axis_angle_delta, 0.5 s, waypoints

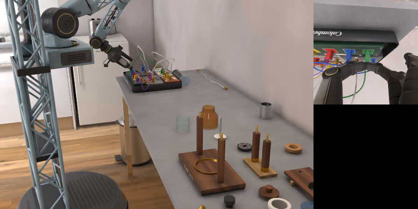R 546 377 86, 72 -13 -68, 21 98 3, 0, tips 0 -12 159, 30 110 167, 0 6 161, -30 110 168. Base. Camera -250 -1659 599, 41 85 -33, 90 -44 -3

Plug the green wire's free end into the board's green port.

position: -0.1 0.0 -0.4; rotation: -0.11 0.00 -0.99 4.4; thumb: 0.0 0.3 -0.2; index: 0.0 0.0 0.0; middle: 0.0 -0.6 -0.3; ring: 0.0 -0.1 0.0
base: 0.0 0.0 0.0
